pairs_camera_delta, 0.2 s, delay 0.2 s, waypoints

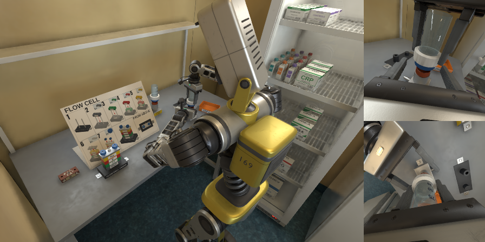R 59 -129 1214, -7 80 60, -59 -51 62, 57. L 53 -93 1230, 35 -43 84, 93 26 -25, 86. Base. Camera 1606, 6 -80 -60

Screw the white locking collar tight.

R: rotation rx=-1.7 ry=+22.3 rz=+16.3 grip=-10 | L: position x=+4 y=-6 z=+8 | base forward=+0 left=+0 turn_left=+0.0
